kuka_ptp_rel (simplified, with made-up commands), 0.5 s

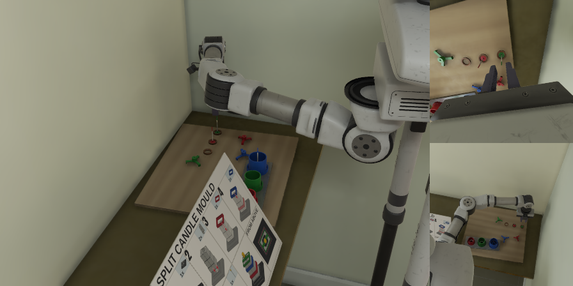R joints 12 96 101 70 81 82 102, 670 -459 105, 0 0 -100, -7 -100 0, 20. Torso joints 684. Base. Camera 392 994 988, 16 -81 -57, -98 -17 -4

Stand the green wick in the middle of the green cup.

PTP_REL {A1 -0.03, A2 -2.13, A3 1.14, A4 -0.04, A5 1.39, A6 -2.27, A7 -0.06}
